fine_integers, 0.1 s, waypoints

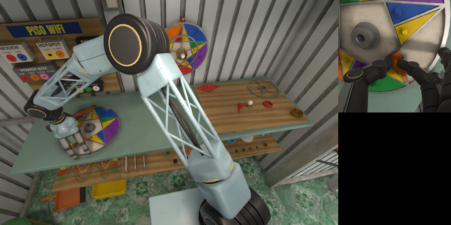R 532 555 39, 11 -4 -99, -97 -23 -10, 6, tips 0 -15 175, 30 95 176, 0 14 176, -30 94 176. Base. Camera 16 189 724, 65 -13 -75, -19 -98 0
53240,55547,3913,-24238,19223,-1744,605,0,-1528,17518,3034,9513,17616,0,1407,17645,-3035,9431,17618,0,0,0

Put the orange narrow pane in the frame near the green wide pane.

53196,55586,3818,-24233,19278,-1663,0,0,-21,16835,3034,9610,17617,0,-279,16976,-3034,9395,17634,-2,-1,0
